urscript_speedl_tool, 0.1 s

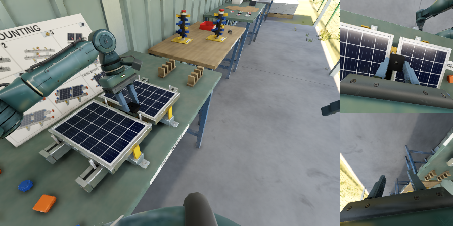R 407 247 270, 8 86 50, -99 1 13, 60. L -137 352 423, 25 96 -15, -50 -1 -87, 39. Base. Head 8 43. Camera 509, 0 68 73, 100 0 0

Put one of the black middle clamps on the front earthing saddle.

speedl(in_tool([0.000, 0.000, 0.000, 0.00, 0.00, 0.00]), a=5) # right
rq_move(117) # right
speedl(in_tool([0.036, -0.031, 0.037, -0.03, 0.00, 0.01]), a=5) # left
rq_move(255) # left
set_base([0.000, 0.000, 0.00])
set_head([0.00, 0.00])
